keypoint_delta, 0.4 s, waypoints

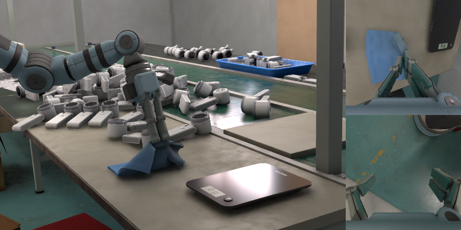R -345 355 507, 0 100 0, 29 0 96, 120. L -54 325 1189, 24 92 -31, 40 -39 -83, 4. Camera 1163, -1 23 97, 100 6 0

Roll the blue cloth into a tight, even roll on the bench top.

R500500500499500496501500504 L473529566512471457510485460
